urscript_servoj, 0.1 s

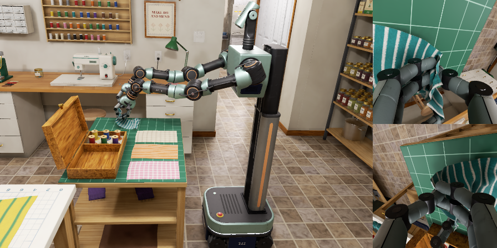R joints 64 -15 35 -5 -67 -162, 796 -52 964, 52 14 -84, -85 14 -50, 0, tips 0 4 142, 12 9 145, -12 8 145. L joints 62 -16 32 -6 -62 -161, 790 37 928, 52 -15 -84, 86 15 50, 0, tips 0 4 142, 12 -6 145, -12 -6 145. Torso joints 699. Base. Camera 516 1661 1582, -7 -92 -40, -100 6 3
servoj([1.1223, -0.2595, 0.6050, -0.0848, -1.1705, -2.8257]) # right
rq_move(255) # right
set_thumb([0.000, 0.004, 0.142]) # right
set_index([0.012, 0.009, 0.145]) # right
set_middle([-0.012, 0.008, 0.145]) # right
servoj([1.0880, -0.2764, 0.5500, -0.0967, -1.0820, -2.8017]) # left
rq_move(255) # left
set_thumb([0.000, 0.004, 0.142]) # left
set_index([0.012, -0.006, 0.145]) # left
set_middle([-0.012, -0.006, 0.145]) # left
set_torso([0.699])
set_base([0.000, 0.000, 0.0000])

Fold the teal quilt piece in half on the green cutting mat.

servoj([1.1353, -0.2577, 0.5755, -0.0833, -1.1485, -2.8234]) # right
set_thumb([0.000, 0.017, 0.134]) # right
set_index([0.012, -0.003, 0.139]) # right
set_middle([-0.012, -0.003, 0.140]) # right
servoj([1.0935, -0.2761, 0.5318, -0.0979, -1.0620, -2.7999]) # left
set_thumb([0.000, 0.001, 0.141]) # left
set_index([0.012, -0.001, 0.142]) # left
set_middle([-0.012, -0.001, 0.142]) # left
set_base([0.000, 0.000, 0.0005])
